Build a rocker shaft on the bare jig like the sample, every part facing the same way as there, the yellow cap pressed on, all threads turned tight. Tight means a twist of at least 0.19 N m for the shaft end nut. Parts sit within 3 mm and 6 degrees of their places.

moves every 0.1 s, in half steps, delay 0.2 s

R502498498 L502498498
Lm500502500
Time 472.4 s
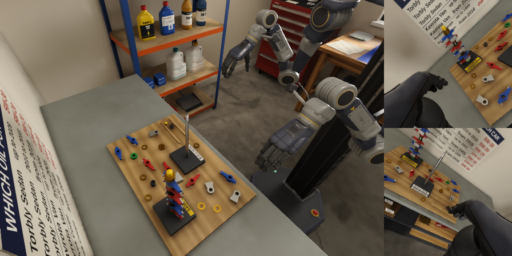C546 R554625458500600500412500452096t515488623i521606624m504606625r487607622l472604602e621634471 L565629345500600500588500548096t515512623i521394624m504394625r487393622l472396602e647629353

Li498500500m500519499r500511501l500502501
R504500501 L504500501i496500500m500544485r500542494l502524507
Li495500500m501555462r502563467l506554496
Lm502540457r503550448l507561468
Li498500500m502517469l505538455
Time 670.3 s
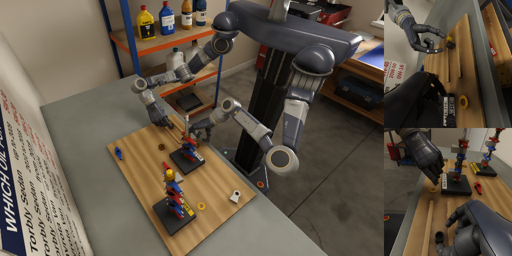C546 R472689441545588514530500405020t515522624i516571625m506543574r490540566l478539560e493658509 L510689410484591462592500462022t516479606i517427608m507457574r490460566l479461559e578643349

R516528505
R512526504
R507518500
hold
hold
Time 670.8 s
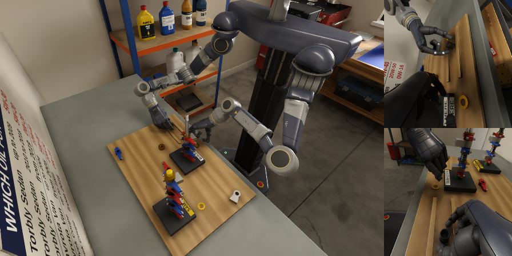C546 R475695441545588514530500405020t515522624i516571625m506543574r490540566l478539560e497661509 L510689410484591462592500462022t516479606i517427608m507457574r490460566l479461559e578643349

hold
Rt500504500i500497500
hold
Rt500504500
Rt500504500i500497500
Ri499497500
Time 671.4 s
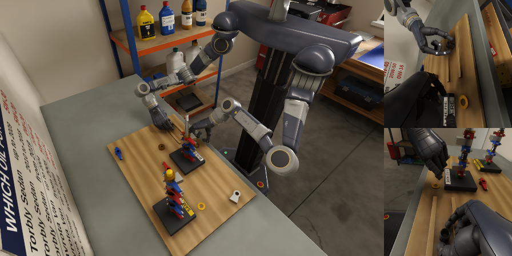C546 R475695441545588514530500405016t515525624i516569625m506543574r490540566l478539560e497661509 L510689410484591462592500462022t516479606i517427608m507457574r490460566l479461559e578643349

Rt499503500i499497500
Rt500503500i500497500
Rt500504500i500496500
Ri500496500
Rt500501500i500498500
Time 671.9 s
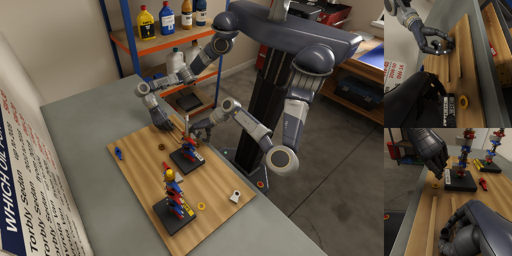C546 R475695441545588514530500405009t515530624i515565625m506543574r490540566l478539560e497661509 L510689410484591462592500462022t516479606i517427608m507457574r490460566l479461559e578643349

Rt500503499i501497499l501500499
Rt500507498i501493498m500500498r500501498l501500498
Rt501511497i502490497m500500497r500500497l501500497
Rm500500497
R502494501i501490497m500500497r500500497l501500497
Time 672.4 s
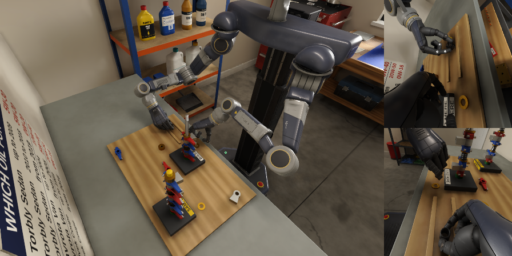C546 R475695441545588514530500405007t515531624i516563625m506543573r490540565l479540558e497661509 L510689410484591462592500462022t516479606i517427608m507457574r490460566l479461559e578643349

R502486501t501510497m500500497r500500497
R503476500m500500497l500500498
R505468496500502500500m500500497r500500497l500500498
R506456489500508500500
R510442480500514500500m500500497r500501497l500501498e492494504
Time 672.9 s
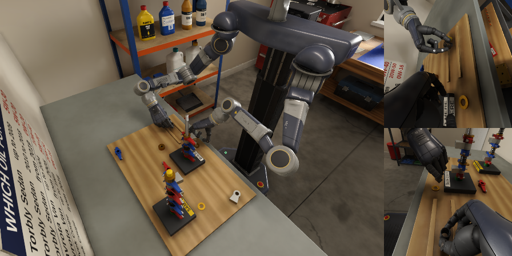C546 R475692441545588514530500405006t515532624i515563625m507544568r490540561l479540555e496660509 L510689410484591462592500462022t516479606i517427608m507457574r490460566l479461559e578643349

R515430466500522500500e492494501
R519424454500528500500e494496495
R520420445500532500500m500501498r500501499l500501498
R521420441500534500500
R521422441500534500500
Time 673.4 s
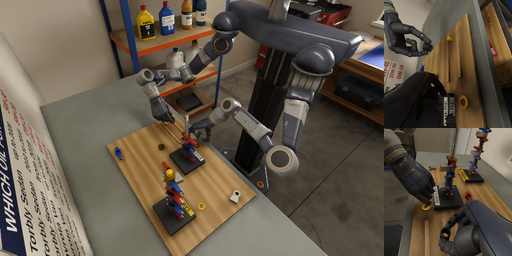C546 R479672430547588504508500400006t515532624i515563625m507544564r490541557l478541552e494659509 L510689410484591462592500462022t516479606i517427608m507457574r490460566l479461559e578643349

R522424444500536500500r500501499
R519422447498536499500
R516420447498536499500e464470478
R516420447500536500500e455460474
R517416450500536500500e451454466
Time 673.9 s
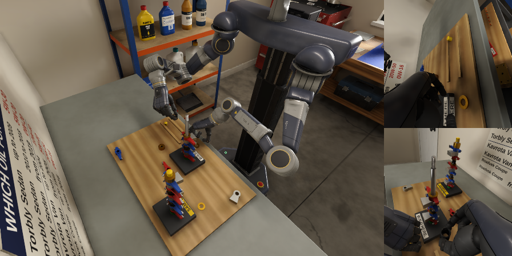C546 R484651414545588488475500403007t515532624i515563625m507545563r490542556l478542551e487654503 L510689410484591462592500462022t516479606i517427608m507457574r490460566l479461559e578643349

R516414452498536499500e449448458
R514412454498534499500e450438450
R517420453500530500500e456434445
R521436451500524500500e466440445
R523456455498518499500
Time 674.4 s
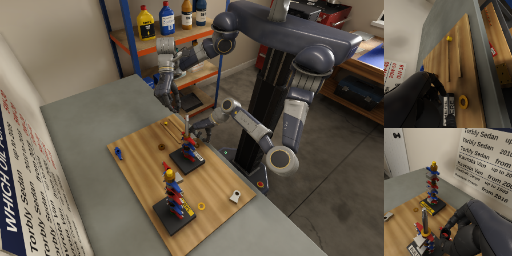C546 R487628401539588475446500416007t515532624i515563625m507545563r490542556l478542551e474638491 L510689410484591462592500462022t516479606i517427608m507457574r490460566l479461559e578643349

R522476464498510499500
R515490476500504500500
R507498490
hold
hold
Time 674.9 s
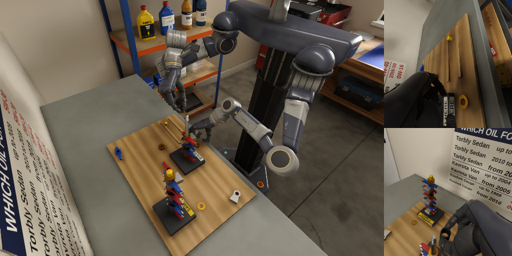C546 R491621392537588471439500421007t515532624i515563625m507545563r490542556l478542551e471631482 L510689410484591462592500462022t516479606i517427608m507457574r490460566l479461559e578643349

hold
hold
R514498495 L494524505
R527498490 L487548508
R527500490 L490548503
R520502493 L495538494
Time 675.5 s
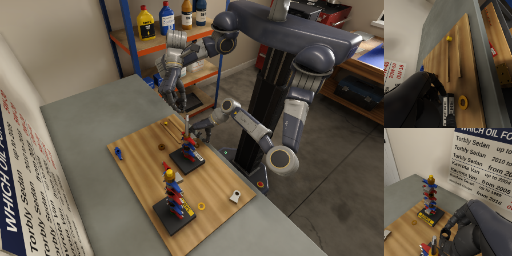C546 R492622392537588471439500421007t515532624i515563625m507545563r490542556l478542551e471631481 L509691410484591462592500462022t516479606i517427608m507457574r490460566l479461559e578644349

R512506497 L499526494e504502498
R506512499 L501516498
R503518502
R503522502 L500502500
R502526501 L502502501
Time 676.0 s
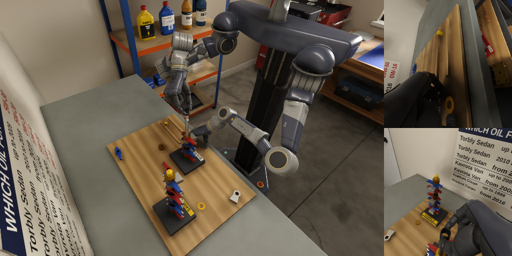C546 R496624390537588471439500421007t515532624i515563625m507545563r490542556l478542551e471633479 L508700409484591462592500462022t516479606i517427607m507457574r490460566l479461559e579646351

R502526501
R502536501e510522517
R502548501 Li500499501
R502560501
R502568501
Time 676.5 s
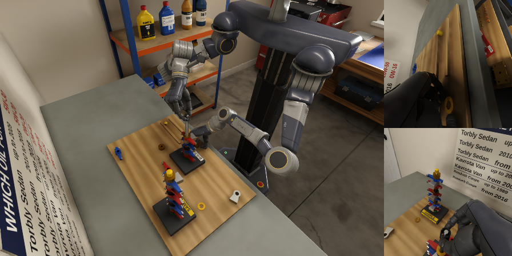C546 R496632390537588471439500421007t515532624i515563625m507545563r490542556l478542551e474640483 L507701409484591462592500462022t516479606i517427607m507457574r490460566l479461559e579646351

R502564501
R502554501
R502538501e517520517
R502524501
R502512501 Li499499502
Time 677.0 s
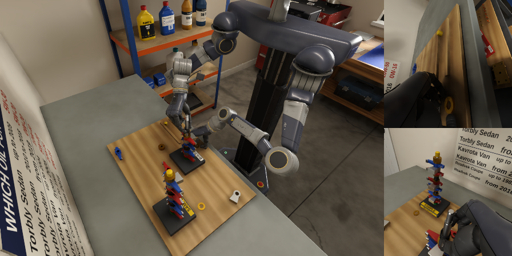C546 R497648390537588471439500421007t515532624i515563625m507545563r490542556l478542551e481650488 L507701409484591463592500462022t516479606i517427607m507457574r490460566l479461559e580646351

hold
R502500501
hold
hold
hold
